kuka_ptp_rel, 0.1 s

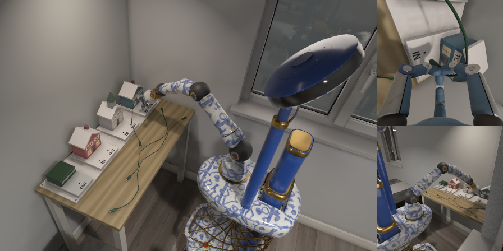R joints 12 50 -7 76 25 13 -10, 763 -205 118, 65 -18 -74, 65 -38 66, 0, tips 0 -7 131, 8 3 134, -8 3 133. Torso joints 516. Base. Camera -71 967 1277, 29 -67 -68, -88 -47 9

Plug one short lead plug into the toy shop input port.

PTP_REL {A1 0.67, A2 1.71, A3 0.53, A4 -1.82, A5 0.10, A6 0.72, A7 -0.09}
